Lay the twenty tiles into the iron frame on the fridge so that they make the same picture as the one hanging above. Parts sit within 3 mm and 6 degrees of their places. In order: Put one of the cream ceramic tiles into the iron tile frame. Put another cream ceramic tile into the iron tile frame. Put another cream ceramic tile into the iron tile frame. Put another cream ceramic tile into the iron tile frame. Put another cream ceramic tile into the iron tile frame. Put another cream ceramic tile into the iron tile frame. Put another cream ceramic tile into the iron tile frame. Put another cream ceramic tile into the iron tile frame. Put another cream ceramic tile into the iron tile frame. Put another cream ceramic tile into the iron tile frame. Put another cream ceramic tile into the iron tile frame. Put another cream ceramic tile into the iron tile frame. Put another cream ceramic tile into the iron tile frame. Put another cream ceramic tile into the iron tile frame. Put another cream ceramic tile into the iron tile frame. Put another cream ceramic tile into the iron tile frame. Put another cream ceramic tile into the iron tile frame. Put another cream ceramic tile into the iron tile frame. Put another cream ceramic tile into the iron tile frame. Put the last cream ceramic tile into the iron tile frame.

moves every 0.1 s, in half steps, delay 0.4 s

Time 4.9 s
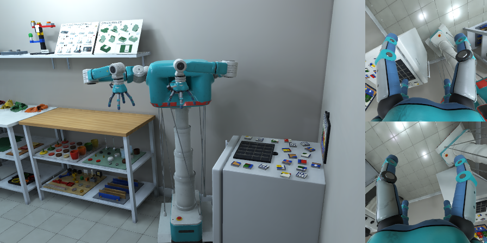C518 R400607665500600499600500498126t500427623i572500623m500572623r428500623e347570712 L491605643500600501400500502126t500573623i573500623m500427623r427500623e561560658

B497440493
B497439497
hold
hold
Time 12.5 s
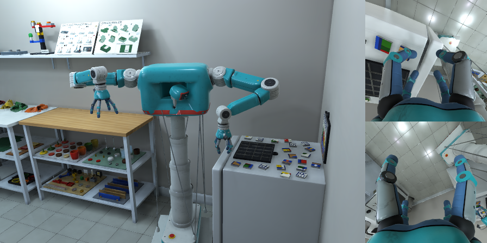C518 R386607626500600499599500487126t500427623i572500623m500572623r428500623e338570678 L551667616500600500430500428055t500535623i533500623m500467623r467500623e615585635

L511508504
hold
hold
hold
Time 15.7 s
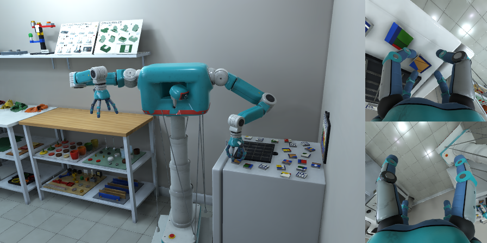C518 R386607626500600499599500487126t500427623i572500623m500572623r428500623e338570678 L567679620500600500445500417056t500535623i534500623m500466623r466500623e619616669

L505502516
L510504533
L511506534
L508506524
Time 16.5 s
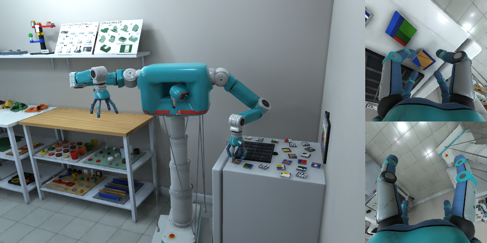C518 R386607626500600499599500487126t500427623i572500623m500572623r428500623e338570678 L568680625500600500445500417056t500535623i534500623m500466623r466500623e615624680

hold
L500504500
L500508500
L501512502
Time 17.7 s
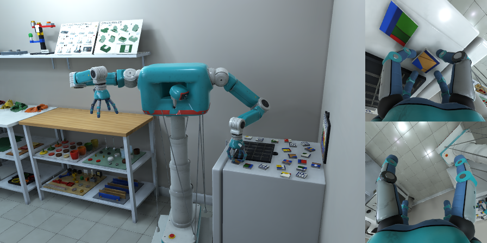C518 R386607626500600499599500487126t500427623i572500623m500572623r428500623e338570678 L569686627500600500444500417056t500535623i534500623m500466623r466500623e614625682

L498496501t500495500i496500500m500504500r504500500
Li495500500m500505500r505500500
L500496500t500495500
L500498500t500495500i495500500m500505500r505500500
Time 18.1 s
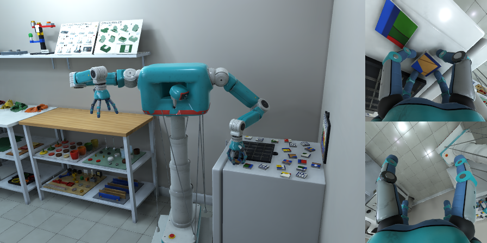C518 R386607626500600499599500487126t500427623i572500623m500572623r428500623e338570678 L569688627500600500444500417056t500535623i534500623m500466623r466500623e614625682

Lt500495500i495500500m500505500r505500500
Lt500495500m500505500r505500500
Lt500499500i499500500m500501500r501500500
L500496500t500495498i493500498m500508498r507500498
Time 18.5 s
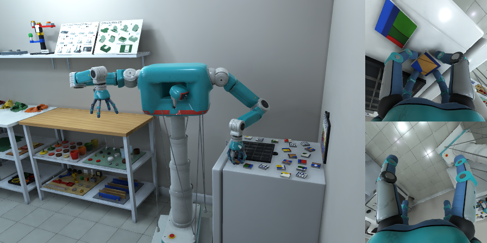C518 R386607626500600499599500487126t500427623i572500623m500572623r428500623e338570678 L569688627500600500444500417047t500530623i530500623m500470623r470500623e614625682

L501486502t500490496i486500495m500514495r514500495
L502472503t500487495i483500493m500518493r518500493e504496505
L505468514500496500500t500488495r517500493
L509472528500492500500
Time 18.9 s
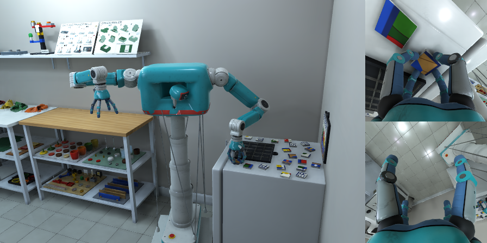C518 R386607626500600499599500487126t500427623i572500623m500572623r428500623e338570678 L569688627500600500444500417042t500527624i528500623m500471624r472500624e614625682

L520484548500484500500
L526494563500480500500
L529498566500478500500
L525498559500480500500
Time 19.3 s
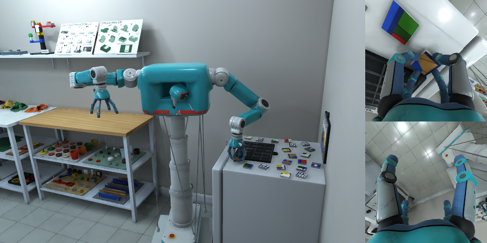C518 R386607626500600499599500487126t500427623i572500623m500572623r428500623e338570678 L570683628500600500445500417040t500526623i526500623m500473623r473500623e615624684

L516500541500486500500
L508500524500492500500
L505502509
L502502503
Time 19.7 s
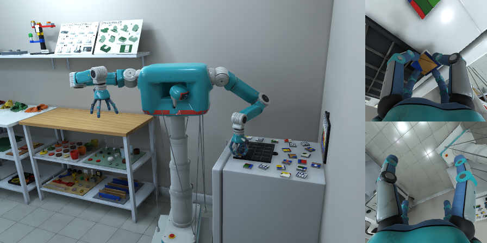C518 R386607626500600499599500487126t500427623i572500623m500572623r428500623e338570678 L574682640500600500457500410040t500526623i526500623m500473623r473500623e618619696

hold
hold
hold
hold
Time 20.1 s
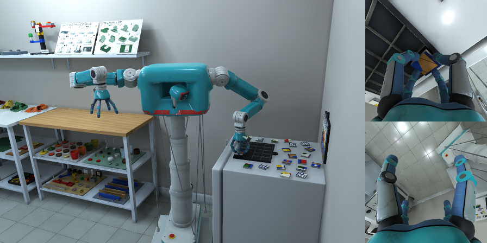C518 R386607626500600499599500487126t500427623i572500623m500572623r428500623e338570678 L577682645500600500463500407040t500526623i526500623m500473623r473500623e618616703

hold
L500502500500498500500
L500506500500496500500
L500508500
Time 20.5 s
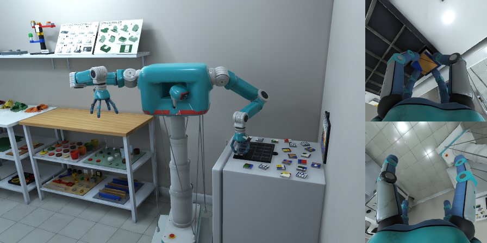C518 R386607626500600499599500487126t500427623i572500623m500572623r428500623e338570678 L577682646500600500463500407040t500526623i526500623m500473623r473500623e618616703

L500506500
hold
hold
hold
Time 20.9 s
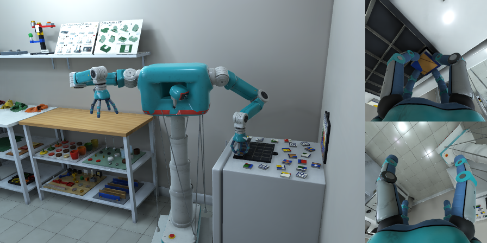C518 R386607626500600499599500487126t500427623i572500623m500572623r428500623e338570678 L577683646500600500464500407040t500526623i526500623m500473623r473500623e618616704

L500500503t500494498i492500497m500509497r508500497
Lt500501500i499500500m500501500r501500500
L500500500t500501500i501500500m500499500r499500500
Lt500502500i503500500m500497500r498500500
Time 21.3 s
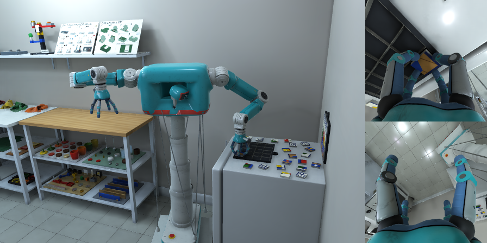C518 R386607626500600499599500487126t500427623i572500623m500572623r428500623e338570678 L577684645500600500465500406040t500526623i526500623m500473623r473500623e617617704

Lt500503500i504500500m500496500r497500500
L501496502t500507500i506500500m500494500r494500500
L501488502t500506500m500496500r495500500
L502480499
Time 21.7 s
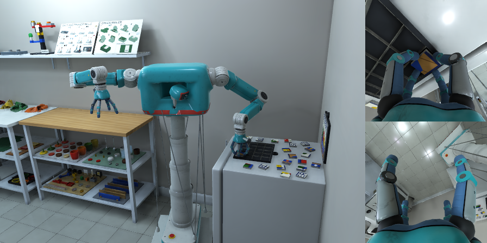C518 R386607626500600499599500487126t500427623i572500623m500572623r428500623e338570678 L577685646500600500465500406043t500528623i528500623m500471623r472500623e617617704

L509480488500504500500
L519484472500508500500
L535490450500514500500
L548494432500520500500
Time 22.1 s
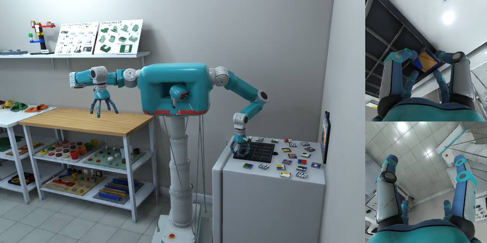C518 R386607626500600499599500487126t500427623i572500623m500572623r428500623e338570678 L577684646500600500465500406054t500534623i533500623m500466623r467500623e618617704

L555496421500524500500
L555496421499524498500
L554496423499522498500e505496448
L554496425500522500500
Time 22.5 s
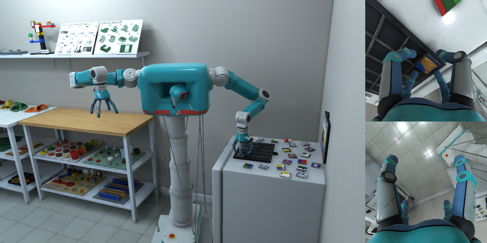C518 R386607626500600499599500487126t500427623i572500623m500572623r428500623e338570678 L581681640500600500459500409056t500535623i534500623m500466623r466500623e620614699

L550496431500522500500
L543498438500518500500
L530500457500512500500
L518502474499508498500
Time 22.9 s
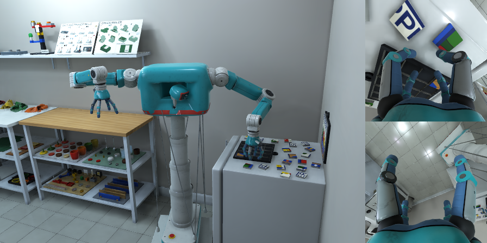C518 R386607626500600499599500487126t500427623i572500623m500572623r428500623e338570678 L593681623500600500444500417056t500535623i534500623m500466623r466500623e623612686

L510502490
hold
hold
hold
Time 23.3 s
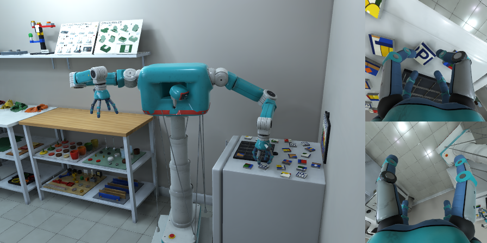C518 R386607626500600499599500487126t500427623i572500623m500572623r428500623e338570678 L602681610500600501434500425056t500535623i534500623m500466623r466500623e623611676

hold
L500510503
L502522506498498501500
L501526504
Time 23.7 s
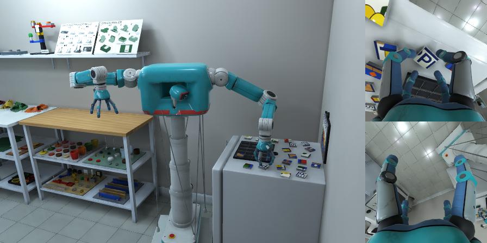C518 R386607626500600499599500487126t500427623i572500623m500572623r428500623e338570678 L604682608501600500432500426056t500535623i534500623m500466623r466500623e623611675

L500522503
L500516500
L500510500
hold
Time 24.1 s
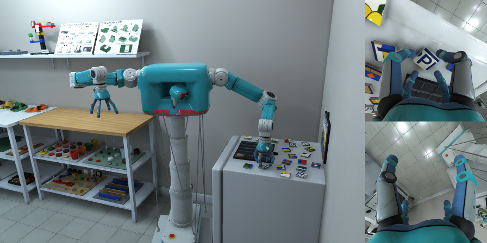C518 R386607626500600499599500487126t500427623i572500623m500572623r428500623e338570678 L604684608500600500433500426056t500535623i534500623m500466623r466500623e622612676

hold
Lt500495500i496500500m500505500r504500500
L501496502i495500500r505500500
Lt500495500i495500500m500505500r505500500
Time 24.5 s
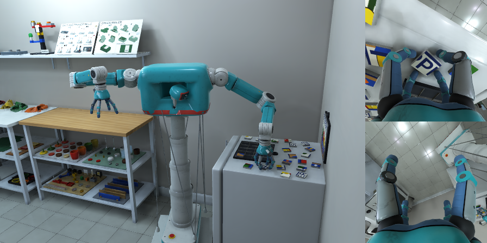C518 R386607626500600499599500487126t500427623i572500623m500572623r428500623e338570678 L604688609500600499433500426056t500535623i534500623m500466623r466500623e621614676

L500498500t500495500i495500500m500505500r505500500
Lt500495500i495500500m500505500r505500500
Lt500495500i495500500m500505500r505500500
Lt500498499i498500499m500502499r502500499
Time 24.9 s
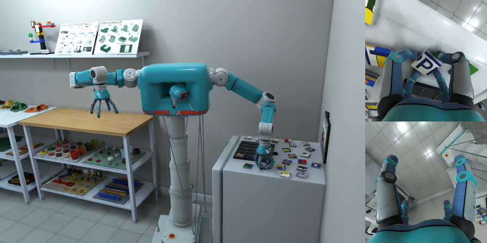C518 R386607626500600499599500487126t500427623i572500623m500572623r428500623e338570678 L604688609500600499433500426048t500531623i531500623m500469623r469500623e621614676

Lt500494498i492500497m500509497r508500497
L501486502t500490496i486500495m500515494r515500494
L501472504500496500500t500487495i483500494m500518493r518500493
L504464515500484500500t500488495
L511466530501466502500
L521480552501440502500e506496556
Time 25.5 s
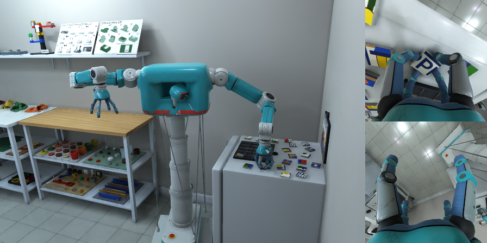C518 R386607626500600499599500487126t500427623i572500623m500572623r428500623e338570678 L604688609500600499433500426041t500527623i527500623m500472623r472500623e621614676

L527492570500418500500e499504577
L530498581500406500500e493506586
L531498579501406502500e488506585
L530500578501406502500
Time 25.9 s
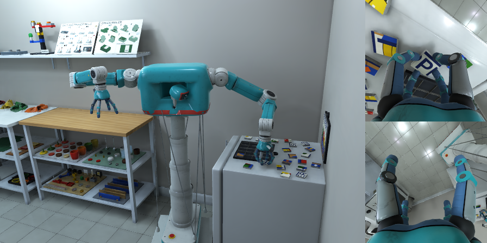C518 R386607626500600499599500487126t500427623i572500623m500572623r428500623e338570678 L605682612500600500443500418040t500526623i526500623m500473623r473500623e623611679

L529500576500406500500
L529500579500406500500
L529498579501406502500
L529498574501412502500
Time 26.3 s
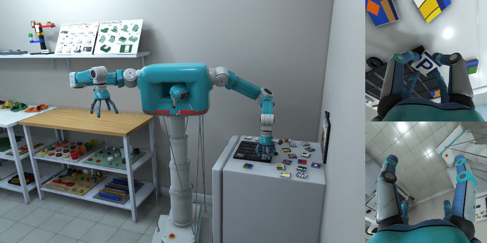C518 R386607626500600499599500487126t500427623i572500623m500572623r428500623e338570678 L611681628500600500505500400040t500526623i526500623m500473623r473500623e622611697

L525500564500422500500
L517500545500444500500
L510500525500468500500
L506502511500486500500
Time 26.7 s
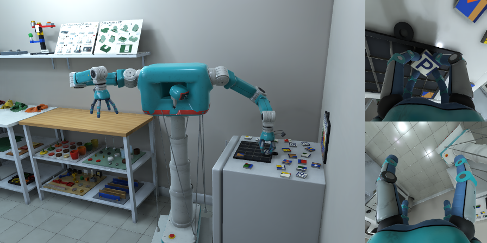C518 R386607626500600499599500487126t500427623i572500623m500572623r428500623e338570678 L617681645500600500568500427040t500526623i526500623m500473623r473500623e616613715

L501502504
L500500500
hold
hold
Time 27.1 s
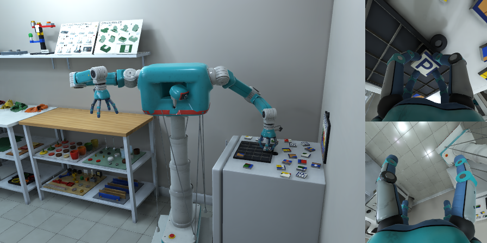C518 R386607626500600499599500487126t500427623i572500623m500572623r428500623e338570678 L621682655500600499593500462040t500526623i526500623m500473623r473500623e610615725

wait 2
L498504501
L497508502
L497510502
L498508501
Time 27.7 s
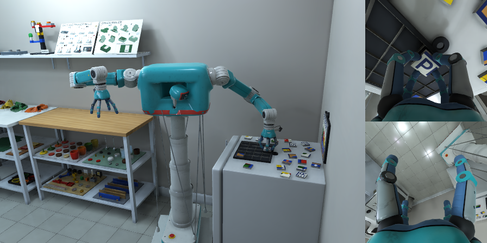C518 R386607626500600499599500487126t500427623i572500623m500572623r428500623e338570678 L621682655500600500593500464040t500526623i526500623m500473623r473500623e609615725

L501504502
hold
L500498500
hold
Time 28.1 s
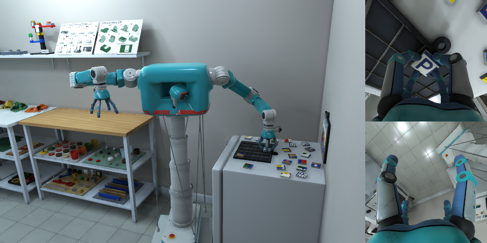C518 R386607626500600499599500487126t500427623i572500623m500572623r428500623e338570678 L621684655500600500593500464040t500526623i526500623m500473623r473500623e609616725

Lt500491497i488500496m500513496r512500496
L500500500t500497499i496500499m500505499r504500499
Lt500501500i501500500m500499500r499500500
Lt500502500i502500500m500498500r498500500
Lt500503500i503500500m500497500r497500500
Lt500504500i504500500m500496500r496500500
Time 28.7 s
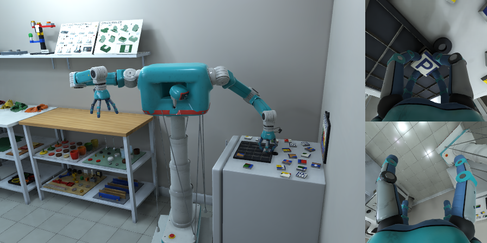C518 R386607626500600499599500487126t500427623i572500623m500572623r428500623e338570678 L621685655500600500593500464040t500526623i526500623m500473623r473500623e608616725

Lt500506500i506500500m500495500r495500500
L500488500
L502478499
L509476485500504500500e509500485
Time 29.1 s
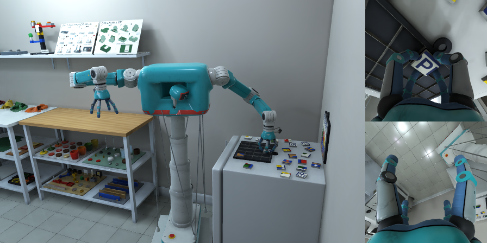C518 R386607626500600499599500487126t500427623i572500623m500572623r428500623e338570678 L621685655500600500593500464045t500529623i529500623m500470623r470500623e608616725

L520482467500508500500
L533490439500512500500
L545496417500516500500
L550498405500518500500
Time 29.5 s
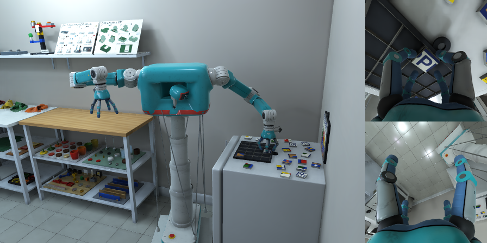C518 R386607626500600499599500487126t500427623i572500623m500572623r428500623e338570678 L621683655500600499593500464055t500534623i534500623m500466623r466500623e609615725

L550496408500520500500
L548496415500518500500
L542496424500516500500
L531500445499510498500
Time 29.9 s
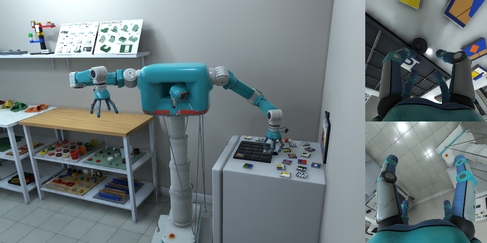C518 R386607626500600499599500487126t500427623i572500623m500572623r428500623e338570678 L628681643500600500590500456056t500535623i535500623m500466623r466500623e615616713

L517502469499506498500
L506502488
hold
hold
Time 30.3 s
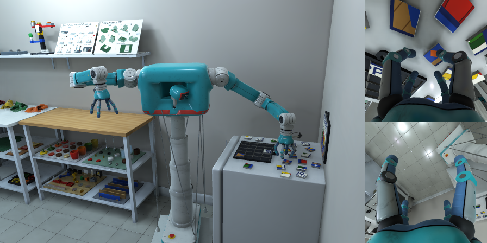C518 R386607626500600499599500487126t500427623i572500623m500572623r428500623e338570678 L638681625499600500583501444056t500535623i535500623m500466623r466500623e620616693

hold
hold
L498510504
L495522504500498500500
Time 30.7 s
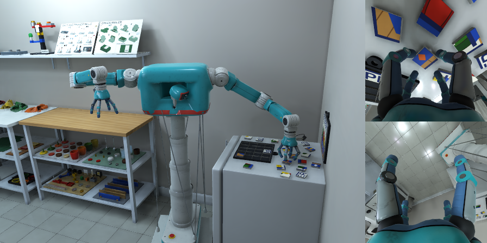C518 R386607626500600499599500487126t500427623i572500623m500572623r428500623e338570678 L640682620500600500581500442056t500535623i535500623m500466623r466500623e620616688

L497526502
L500520500
L500516500
L500510500
L500504500
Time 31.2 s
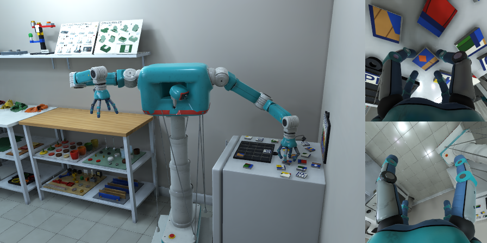C518 R386607626500600499599500487126t500427623i572500623m500572623r428500623e338570678 L640684621500600500582500443056t500535623i535500623m500466623r466500623e620617688

hold
hold
Lt500495500i495500500m500505500r505500500
L501498502
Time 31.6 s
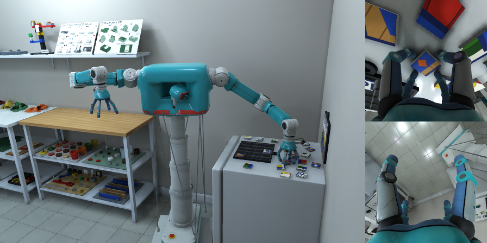C518 R386607626500600499599500487126t500427623i572500623m500572623r428500623e338570678 L640688621500600500582500443056t500535623i535500623m500465623r466500623e619619687

Lt500495500m500505500r505500500
L500500500t500495500i495500500m500505500r505500500
L498500501t500495500i495500500m500505500r505500500
Lt500495500i495500500m500505500r505500500
Lt500499500i499500500m500502500r502500500
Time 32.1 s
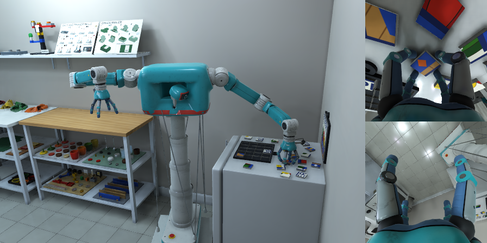C518 R386607626500600499599500487126t500427623i572500623m500572623r428500623e338570678 L640688621500600500582500443050t500531623i532500623m500468623r469500623e619619687

L501498502t500495498i493500498m500508497r508500497
L501488502t500490496i487500495m500514495r514500494e498502501
L498474501t500487495i483500493m500518493r518500493
L485466509500508500500t500488495r517500493
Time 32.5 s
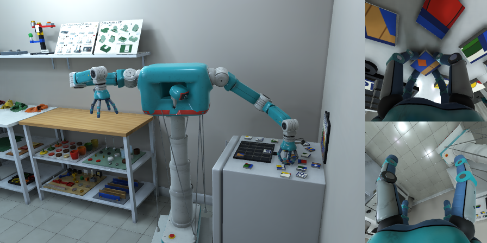C518 R386607626500600499599500487126t500427623i572500623m500572623r428500623e338570678 L640688621500600500582500443042t500527624i528500623m500471624r472500624e619619687

L470466521500520500500
L448478538500536500500
L428490548500550500500
L418496554500554500500
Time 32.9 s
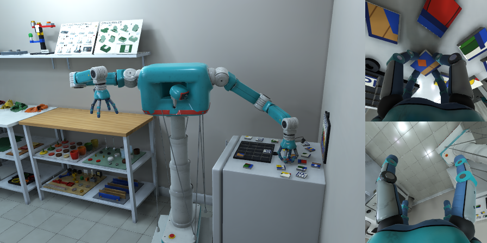C518 R386607626500600499599500487126t500427623i572500623m500572623r428500623e338570678 L639685621500600500582500442040t500526623i527500623m500473623r474500623e619619688

L419498555500554500500
L421500554500556500500
L419500553500554500500e496486544
L419498553500554500500e495486539
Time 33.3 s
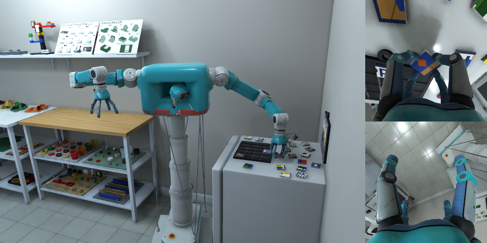C518 R386607626500600499599500487126t500427623i572500623m500572623r428500623e338570678 L627681629500600500561500421040t500526623i527500623m500473623r474500623e620615698

L419498555500554500500
L419498555500556500500
L419498553500554500500
L426498548500550500500
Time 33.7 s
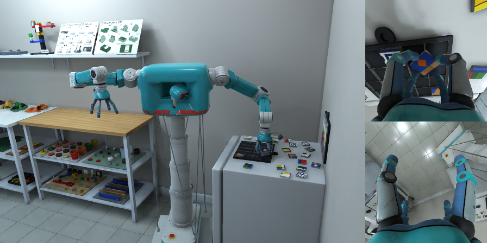C518 R386607626500600499599500487126t500427623i572500623m500572623r428500623e338570678 L609682641500600500525500403040t500526623i527500623m500473623r474500623e619611709

L435498543500544500500
L453500531500532500500
L474500518500518500500
L489502509501508502500
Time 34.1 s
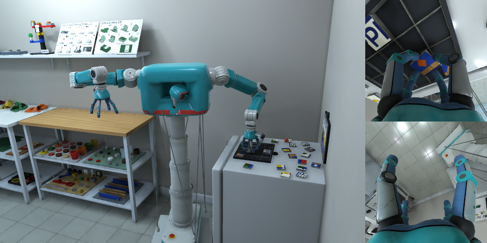C518 R386607626500600499599500487126t500427623i572500623m500572623r428500623e338570678 L592681652500600500484500401040t500526623i527500623m500473623r474500623e619607715

L497502502
hold
hold
hold
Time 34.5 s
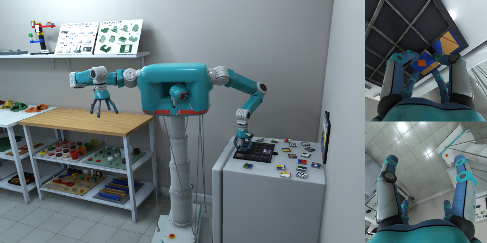C518 R386607626500600499599500487126t500427623i572500623m500572623r428500623e338570678 L583682658500600500464500407040t500526623i527500623m500473623r474500623e619606716

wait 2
L494502499
L490504497499500498500
L492504496
L497504500
hold
